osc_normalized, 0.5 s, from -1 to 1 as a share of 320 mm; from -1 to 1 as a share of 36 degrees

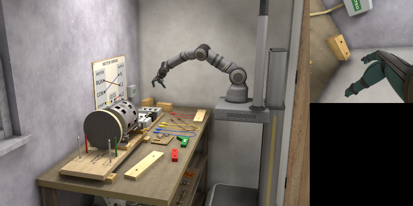R 638 -213 162, -12 -52 -85, 97 -24 1, 81, tips 13 -9 104, 18 88 105, 3 88 105. Base. Camera -18 1866 612, 31 -92 -26, -95 -31 -2

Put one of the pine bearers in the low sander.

[0.229, 0.003, -0.172, 0.280, -0.351, 0.150, -0.50, 0.001, 0.031, 0.001, 0.000, -0.026, 0.000, 0.000, -0.027, 0.000, 0.000, 0.000, 0.000]
